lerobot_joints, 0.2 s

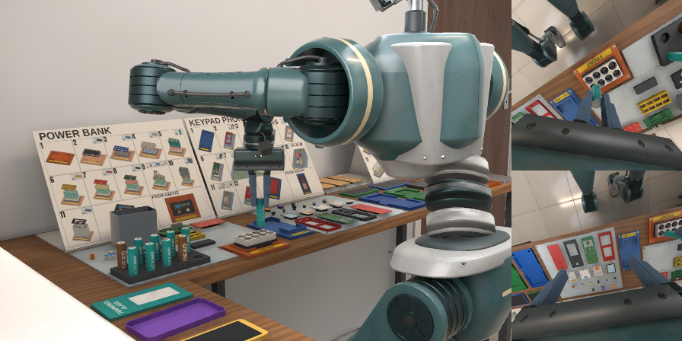R joints 90 43 -76 125 -82 102 -98, 347 -140 217, 0 0 -100, 0 100 0, 110. L joints 93 35 -103 120 87 -79 40, 360 101 102, 0 0 -100, 71 70 0, 17. Torso joints 346. Base. Camera -625 949 402, 75 -64 -17, -65 -76 -2
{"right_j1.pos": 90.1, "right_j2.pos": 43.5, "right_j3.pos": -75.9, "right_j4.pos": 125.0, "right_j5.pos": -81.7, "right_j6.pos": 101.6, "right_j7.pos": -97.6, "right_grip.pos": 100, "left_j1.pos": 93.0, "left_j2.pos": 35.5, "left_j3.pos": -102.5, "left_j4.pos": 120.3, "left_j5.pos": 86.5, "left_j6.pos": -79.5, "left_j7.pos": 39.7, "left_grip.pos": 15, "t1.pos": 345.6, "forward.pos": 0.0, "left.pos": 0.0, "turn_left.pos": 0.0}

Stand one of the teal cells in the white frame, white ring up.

{"right_j1.pos": 89.9, "right_j2.pos": 43.5, "right_j3.pos": -76.0, "right_j4.pos": 125.1, "right_j5.pos": -82.0, "right_j6.pos": 101.4, "right_j7.pos": -97.7, "right_grip.pos": 100, "left_j1.pos": 93.2, "left_j2.pos": 34.1, "left_j3.pos": -102.9, "left_j4.pos": 119.8, "left_j5.pos": 86.5, "left_j6.pos": -79.0, "left_j7.pos": 40.7, "left_grip.pos": 0, "t1.pos": 347.5, "forward.pos": 0.1, "left.pos": 0.0, "turn_left.pos": 0.0}
